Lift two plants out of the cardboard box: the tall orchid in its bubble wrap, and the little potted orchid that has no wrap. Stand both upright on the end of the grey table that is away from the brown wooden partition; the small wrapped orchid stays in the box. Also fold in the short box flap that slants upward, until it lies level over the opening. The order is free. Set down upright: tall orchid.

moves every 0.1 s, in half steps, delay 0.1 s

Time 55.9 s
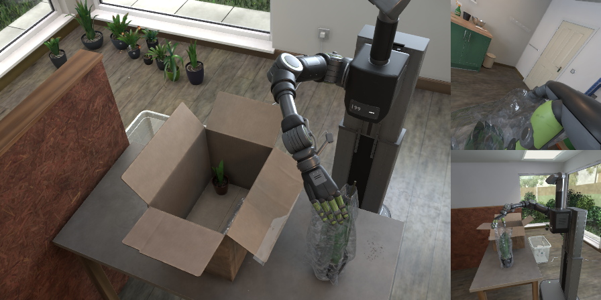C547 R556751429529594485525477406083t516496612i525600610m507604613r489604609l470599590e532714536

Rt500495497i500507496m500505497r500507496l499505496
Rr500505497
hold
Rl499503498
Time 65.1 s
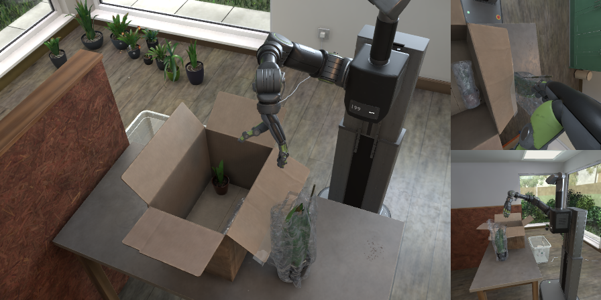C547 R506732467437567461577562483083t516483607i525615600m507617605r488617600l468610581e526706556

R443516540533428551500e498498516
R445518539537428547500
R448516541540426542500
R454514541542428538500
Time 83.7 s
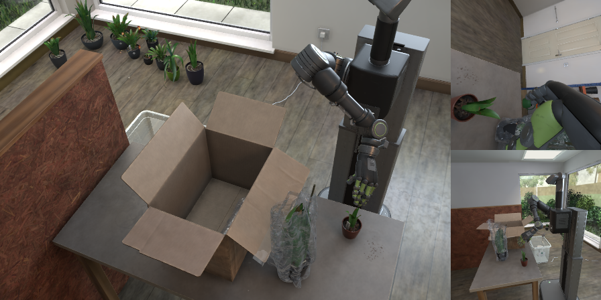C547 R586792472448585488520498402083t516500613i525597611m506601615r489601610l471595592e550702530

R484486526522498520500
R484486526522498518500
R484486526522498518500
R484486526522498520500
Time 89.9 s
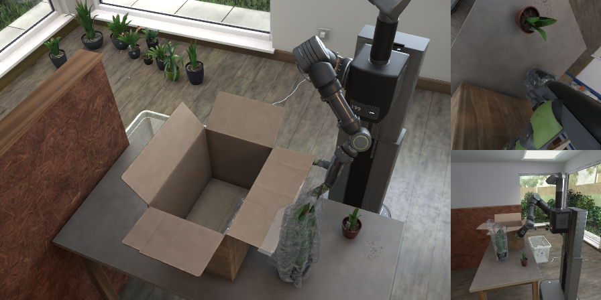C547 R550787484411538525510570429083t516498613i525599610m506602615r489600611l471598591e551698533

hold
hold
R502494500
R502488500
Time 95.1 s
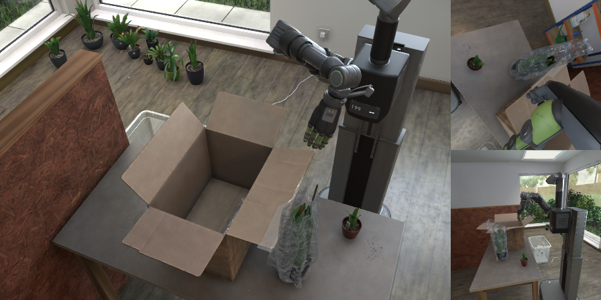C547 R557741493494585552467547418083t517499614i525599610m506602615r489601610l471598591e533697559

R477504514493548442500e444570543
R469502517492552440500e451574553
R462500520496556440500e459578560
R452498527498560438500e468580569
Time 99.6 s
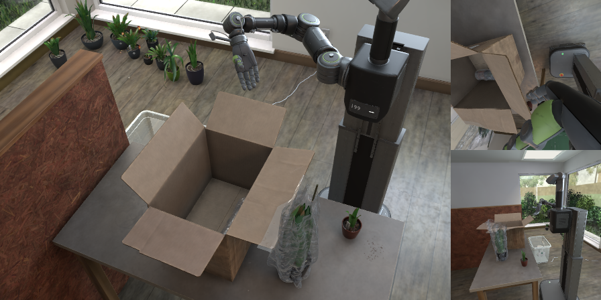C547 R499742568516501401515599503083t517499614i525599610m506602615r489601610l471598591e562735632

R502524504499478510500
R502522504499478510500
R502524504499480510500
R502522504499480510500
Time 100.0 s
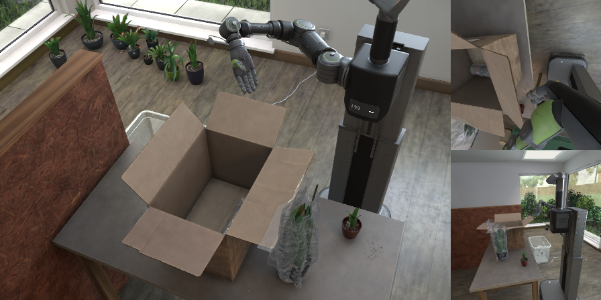C547 R500747569531502405507600504083t517499614i525599610m506602615r489601610l471598591e558741631

R502524504499480508500
R496524498499482508500
R487524493501486506500
R474522484500492504500
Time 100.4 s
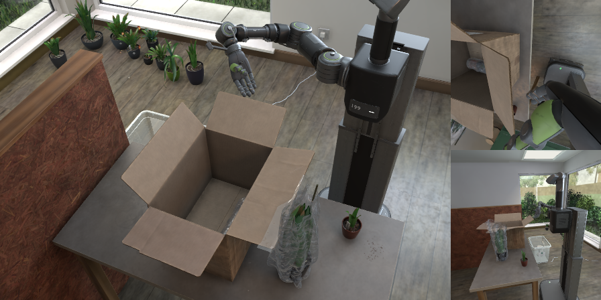C547 R499752570543503410500600503083t517499614i525599610m506602615r489601610l471598591e555743630

R466522477500496502500
R461520472
R463512469
R470484463502502502500
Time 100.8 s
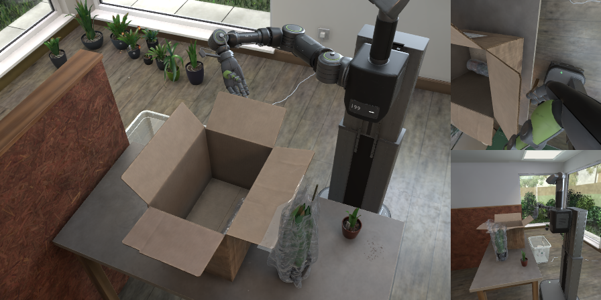C547 R492756566546503411499600503083t517499614i525599610m506602615r489601610l471598591e548743627

R480458458503502506500e468486483
R487440451505500510500e470484483
R493436448507500513500e470486481
R490440441507500515500
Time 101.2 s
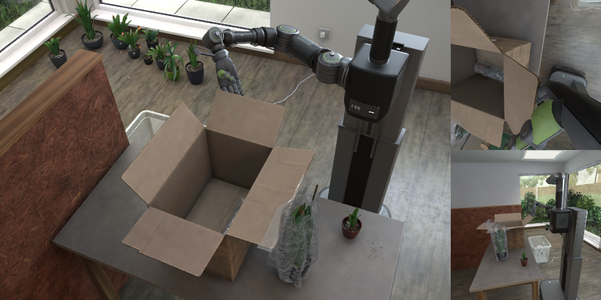C547 R488748558545508411494600506083t517499614i525600610m506602615r489601610l471598591e542741623

R488450435507502515500
R483462429507500515500
R481470425508500517500
R479480422506500518500
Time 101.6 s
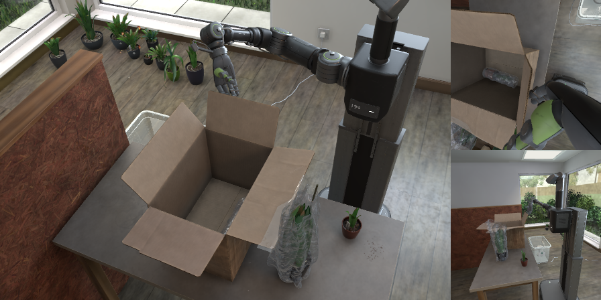C547 R485739545544518412483598512083t517499614i525600610m506602615r489601610l471598591e534738617

R477490422505502516500
R477500422507502515500
R475508424507500515500
R475518426507500515500
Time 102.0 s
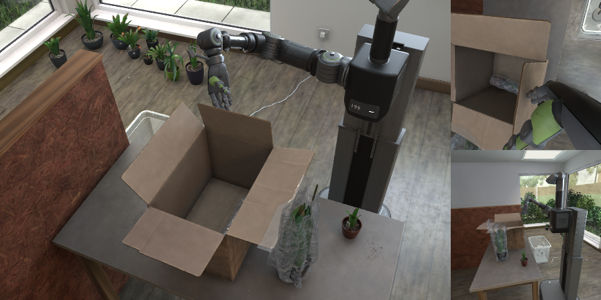C547 R480738530541527413473595517083t517499614i525600610m506602615r489601610l471598591e526737608

R477528428505502516500
R477536432505502516500
R478542438507500515500
R478550442507500515500
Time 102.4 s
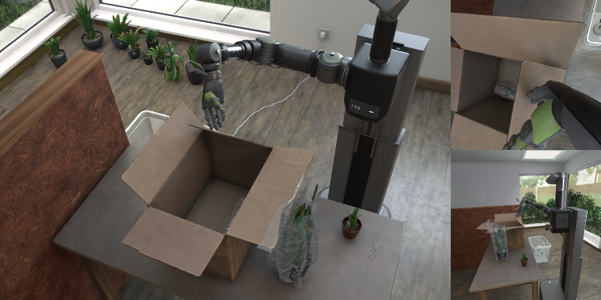C547 R474744516538535414463591521083t517499614i525600610m506602615r489601610l471598591e521737600

R481554446507502515500
R484558453505502516500e490512479
R488560459505500514500e492512483
R491554469505500512500e495510486
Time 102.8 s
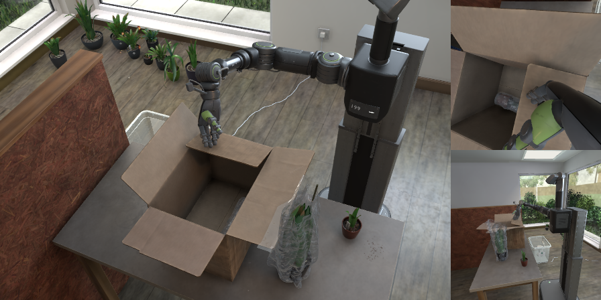C547 R470756505534543416454585525083t517499614i525600610m506602615r489601610l471598591e518738594

R496538476505502510500e495506490
R499520488
R502506496
hold
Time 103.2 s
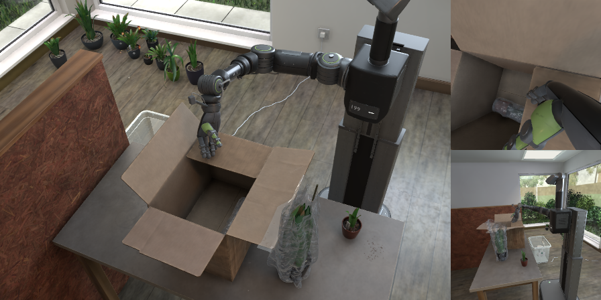C547 R469763501531547417450582527083t517499614i525600610m506602615r489601610l471598591e517739591

hold
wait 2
R504498504
hold
hold
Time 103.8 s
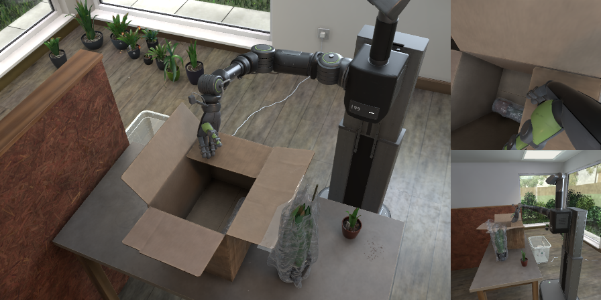C547 R469763501531547417450582528083t517499614i525600610m506602615r489601610l471598591e517739591

hold
hold
R504480504
R507458507
R509436511
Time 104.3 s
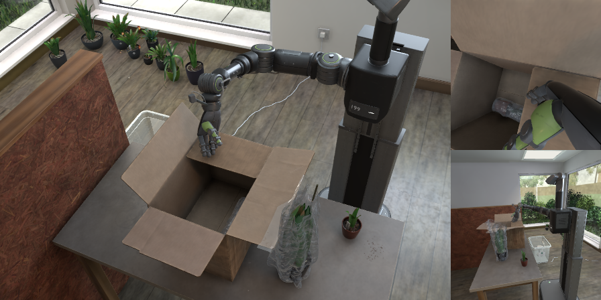C547 R469761502531547417450582528083t517499614i525600610m506602615r489601610l471598591e517739592

R511424515
R512416517
R510416517
R509418515
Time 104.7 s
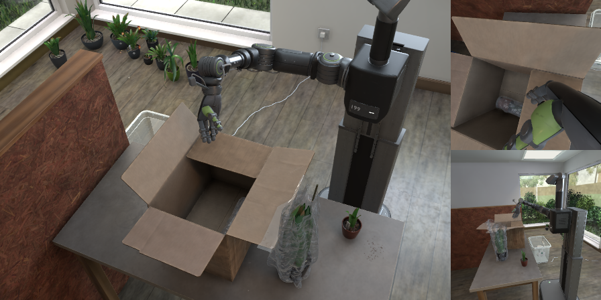C547 R471746505531547417450582528083t517499614i525600610m506602615r489601610l471598591e517737591

R509424513
R509440509
R509456507
R506476503
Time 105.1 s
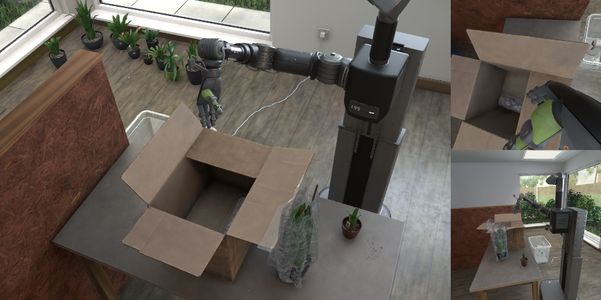C547 R472732508531547417450582528083t517499614i525600610m506602615r489601610l471598591e516734587

hold
hold
hold
hold
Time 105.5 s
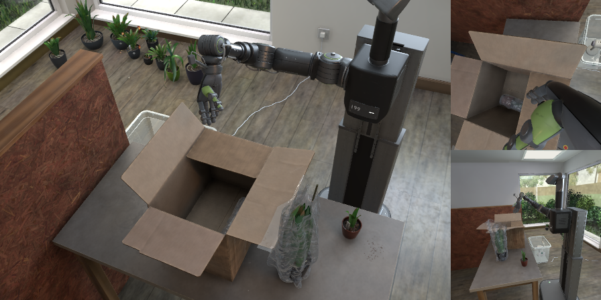C547 R472730508531547417450582528083t517499614i525600610m506602615r489601610l471598591e516733586

hold
hold
hold
hold
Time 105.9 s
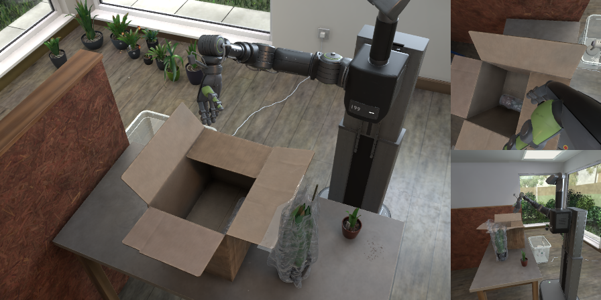C547 R472730508531547417450582528083t517499614i525600610m506602615r489601610l471598591e516733586

R502498500
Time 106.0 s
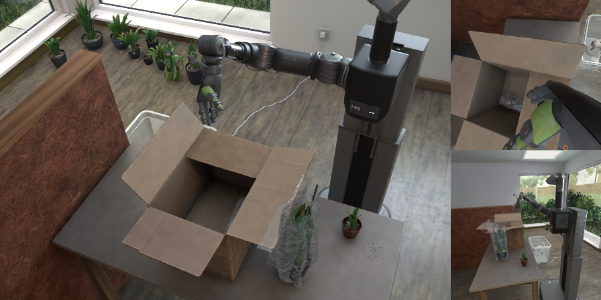C547 R472730508531547417450582528083t517499614i525600610m506602615r489601610l471598591e516733586

done
